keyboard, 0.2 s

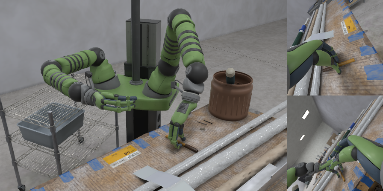R -41 466 905, 100 0 -7, -7 -7 -100, 33, tips 15 17 147, 23 64 144, 6 65 144. L 137 605 862, 10 99 4, 56 -9 82, 27, tips 15 -20 147, 23 -61 144, 6 -62 144. Camera 1703, 0 44 90, 100 0 0

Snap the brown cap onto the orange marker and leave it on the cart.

L> z3
